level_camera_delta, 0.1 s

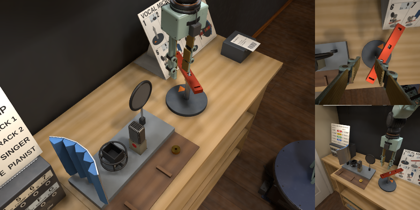R 81 687 784, 0 100 0, 79 0 62, 48. Base. Camera 1711, 0 75 66, 100 0 0

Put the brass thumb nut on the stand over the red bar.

R490512454500471501500 B500500500
